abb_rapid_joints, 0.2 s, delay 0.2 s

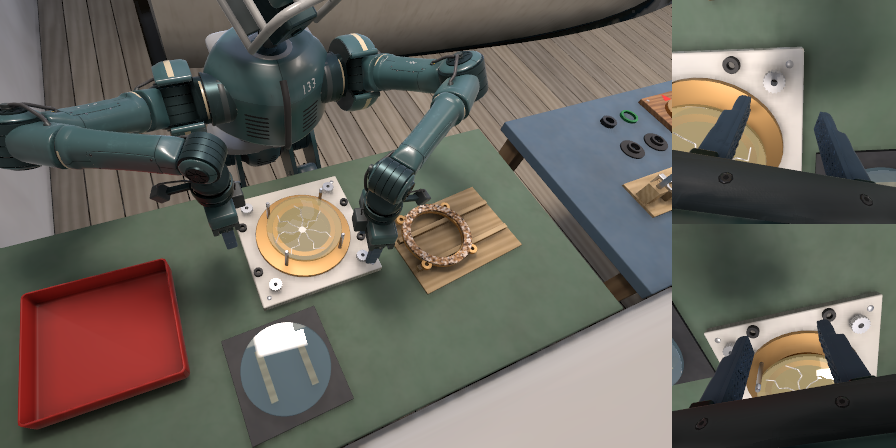R joints 130 53 -105 116 -60 93 152, 365 -200 987, -1 5 -100, -100 0 1, 60. L joints 123 18 -112 85 -58 84 133, 477 63 959, 0 0 -100, 96 -27 0, 60. Torso joints 257. Base. Camera 785 -230 1652, -45 30 -84, 39 91 11
T_ROB_R: MoveAbsJ [129.9,52.6,-105.1,116.3,-59.7,93.0,152.0], vmax, fine, tool0;
T_ROB_R: g_MoveTo 59.8;
T_ROB_L: MoveAbsJ [122.9,18.3,-111.8,84.7,-58.1,84.1,133.2], vmax, fine, tool0;
T_ROB_L: g_MoveTo 60.2;
Set_torso [256.9];
Set_base [0.0,0.0,0.0];

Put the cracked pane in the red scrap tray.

T_ROB_R: MoveAbsJ [127.2,45.9,-104.6,116.9,-60.2,88.0,157.7], vmax, fine, tool0;
T_ROB_L: MoveAbsJ [128.1,23.6,-111.3,101.0,-55.7,78.9,151.8], vmax, fine, tool0;
